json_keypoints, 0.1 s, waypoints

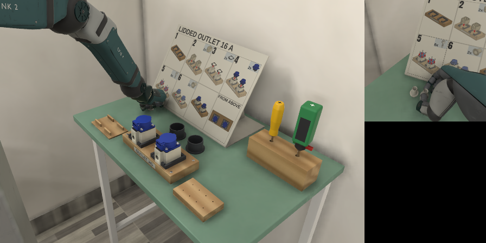R 551 -530 3, 49 6 -87, 12 -99 0, 2, tips 18 33 106, 18 58 107, 7 43 71. Base. Camera -430 -175 608, 76 -37 -54, -44 -90 1
{"arm": {"points": [491.7, -537.0, 106.9, 549.7, -519.0, 2.8, 552.3, -541.2, 2.8], "thumb": [17.8, 33.2, 105.7], "index": [18.4, 57.8, 107.5], "middle": [6.7, 43.3, 70.9]}, "base": [0.0, 0.0, 0.000]}

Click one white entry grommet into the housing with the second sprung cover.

{"arm": {"points": [488.6, -521.5, 120.2, 546.6, -503.9, 16.1, 549.1, -525.4, 16.1], "thumb": [17.9, 33.3, 105.4], "index": [18.2, 57.1, 106.8], "middle": [6.6, 43.2, 70.6]}, "base": [0.7, 0.0, 0.000]}
